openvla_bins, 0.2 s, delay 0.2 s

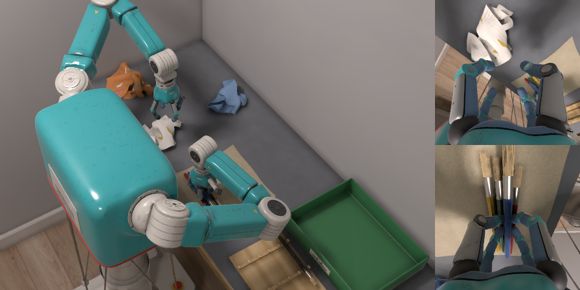R -49 152 1792, -3 64 77, -98 -19 11, 17, tips 0 -15 123, 16 0 123, 0 16 122, -15 0 122. L -164 -110 1820, -1 66 75, 84 -41 36, 59, tips 0 37 123, 36 0 123, 0 -36 123, -36 0 123. Base. Camera 1484, 2 -65 -76

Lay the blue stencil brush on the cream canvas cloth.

128 128 128 128 128 128 36 128 125 130 132 129 130 128 131 130 125 129 130 128 128 128 128 128 128 122 128 128 128 128 128 128 128 128 128 128 128 128 128 128 128
